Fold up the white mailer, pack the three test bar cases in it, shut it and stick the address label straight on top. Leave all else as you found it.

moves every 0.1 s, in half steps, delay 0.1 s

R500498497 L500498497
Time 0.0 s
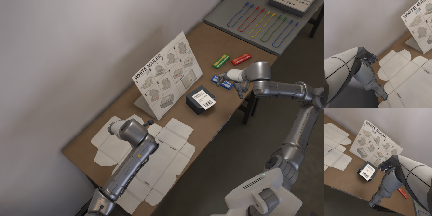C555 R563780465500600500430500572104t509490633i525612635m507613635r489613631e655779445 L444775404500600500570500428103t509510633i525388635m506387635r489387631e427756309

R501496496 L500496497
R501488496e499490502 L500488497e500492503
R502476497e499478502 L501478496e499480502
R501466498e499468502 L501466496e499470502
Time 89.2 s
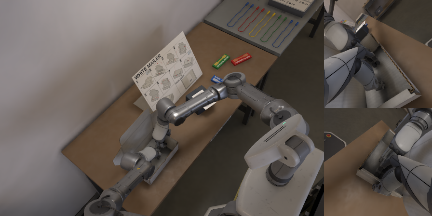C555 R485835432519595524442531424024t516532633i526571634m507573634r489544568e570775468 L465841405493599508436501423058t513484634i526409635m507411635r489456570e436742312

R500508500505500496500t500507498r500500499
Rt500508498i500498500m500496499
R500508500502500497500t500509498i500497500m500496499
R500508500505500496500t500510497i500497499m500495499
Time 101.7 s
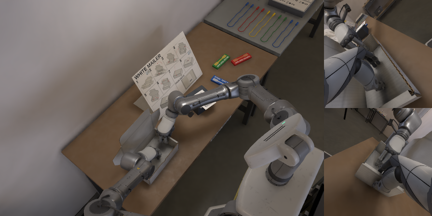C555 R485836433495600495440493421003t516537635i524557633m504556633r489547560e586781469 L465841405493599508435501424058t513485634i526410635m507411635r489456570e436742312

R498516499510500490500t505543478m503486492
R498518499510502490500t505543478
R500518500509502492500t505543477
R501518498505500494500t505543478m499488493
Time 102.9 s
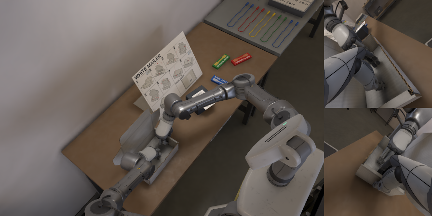C555 R485837433503600506440507421003t516537635i524556633m506556632r489547559e581779469 L465841405493599508435502424058t513485634i526410635m507411635r489456570e436742313

Rt503524492
Rt502523492i499496499m500497499
R503530500t502522492
Rt502522493i500497499
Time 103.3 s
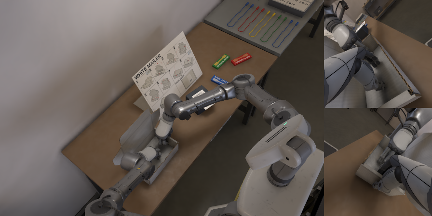C555 R485837433503600507440508421004t516536635i524557634m507557632r489547558e580779469 L465841405493599508435502424058t513485634i526410635m507411635r489456570e436742313

R503526500t501515496i500498499m500498500r500500501
R503516500t500504499i500499500m500499500
R504506501t500500499i500501500m500501500
R504502501492502501500t500500499r500500501
R504500501489502504500t500500499i500501500m500501500
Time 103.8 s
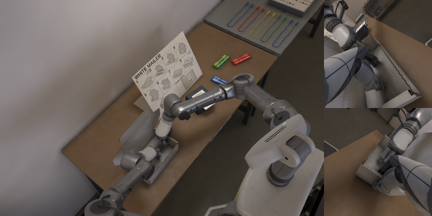C555 R485837432504600507440508421007t516535635i525557634m507557633r489547558e580779469 L465841405493599508435502424058t513485634i526409635m507411635r489456570e436742312

R503498502489500507500t500501500i500502500m500501500
R503496502489500507500t500498500i500504500m500504500
R503494502489500507500t499495500i500509501m500509501r500500503
R502482501492500504500t500499500i500505501m500505501r500500505
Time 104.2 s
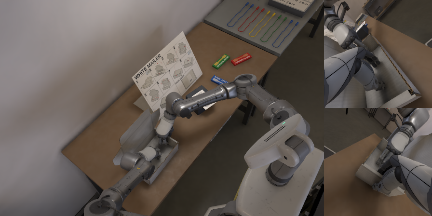C555 R485836432499600500439499420010t516533635i525560634m507559633r489547559e584780469 L465841405493599508435501424058t513484634i526409635m507411635r489456570e436742312

R501444498498500499500t500498500i501507501m500507502r500497507
R503410500504502498500t500497500i501508501m500508502r500497507 L496520492t499503500
R518406506504510498500t499493499i501511500m500511501r500497506e512446527 L496508492t499504500i500500501m500498501
R536420513501518498500t499491499i500512500m500512500r500499504 L496492492t499506500i500498501m500497501r500501501
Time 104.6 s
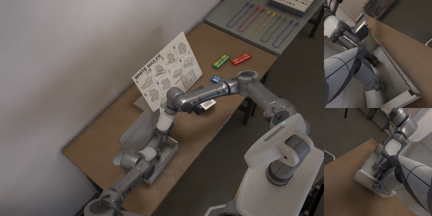C555 R486825433498600498439497421023t515530635i525569635m507569635r489544566e585775472 L465841405493599508435502424058t513485634i526410635m507411635r489456570e436742312

R558436523497526500500t498490500i500512500m500512500r500500503 L498464496t499505500i500498500m500496500
R575446528495534504500t498489500i500512500m500512500 L501434496499496502500t500500499i500502500m500501500
R581450530494538505500t498490500i500509500m500510500 L501414488498490499500t500499500
R570458527496532505500m500506500 L494408478501482496500t500498500
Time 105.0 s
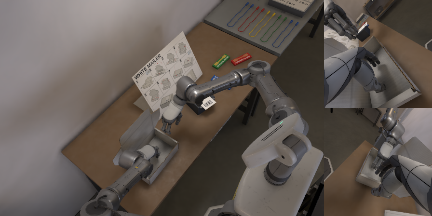C555 R496810438497600498425496434050t513518634i526584635m507584635r489544571e601766477 L464834404493600507437501423066t512490634i526408635m507408635r489457571e435737310

R540478513498518503500 L484418462501480493500e493446441
R512496501498506499500 L474438442501480493500e495454428
L464454426501480493500
L461466414499478492500
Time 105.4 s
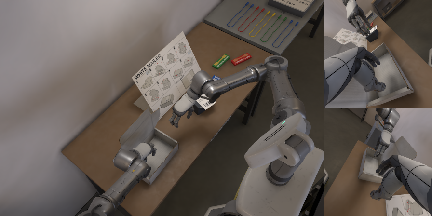C555 R506805441494600496416493446062t512512634i525589635m507590635r489544571e614761477 L461816396496600506448503415062t512488634i526410636m507410636r489457571e434726296

L461468407499478492500
L462468405501480493500
L461468407501480493500
L466474420499482494500e524466427
